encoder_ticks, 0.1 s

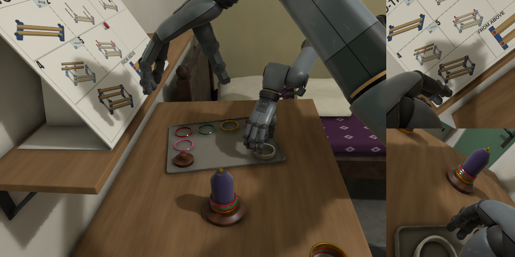R joints 29 78 -50 142 60 -47 12, 414 -103 47, 0 2 -100, 50 87 2, 77, tips 17 0 124, 28 94 125, 6 93 125, -17 94 121. L joints 73 77 -27 109 82 -101 45, 557 265 432, 0 0 -100, -100 0 0, 96, tips 17 13 122, 29 -106 123, 6 -107 125, -18 -107 121. Torso joints 590. Camera 452 714 617, 20 -83 -53, -98 -16 -11
2374,2930,1480,3668,2727,1517,2189,77,17,0,124,28,94,125,6,93,125,-17,94,121,2876,2924,1742,3294,2976,903,2565,96,17,13,122,29,-106,123,6,-107,125,-18,-107,121,590

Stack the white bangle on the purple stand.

2371,2925,1475,3662,2721,1519,2187,77,17,0,124,28,94,125,6,93,125,-17,94,121,2877,2924,1742,3294,2976,903,2565,96,17,13,122,29,-106,123,6,-107,125,-18,-107,121,590
